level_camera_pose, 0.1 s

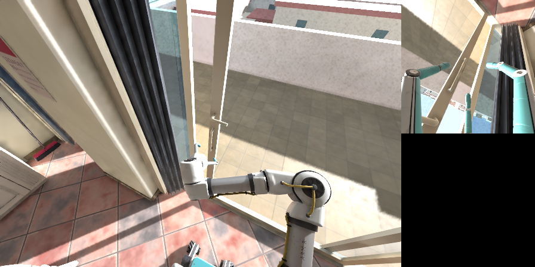R 11 736 469, 15 74 66, -97 -2 24, 105, tips 0 -59 200, 51 30 200, -51 30 200. Base. Head 24 49. Camera 1874, 0 76 65, 100 0 0
R503684367515574566403498524105t500500500i500500500m500500500 B500500500 E500500

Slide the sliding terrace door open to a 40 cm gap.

R508689384515562577402499520106t500499500
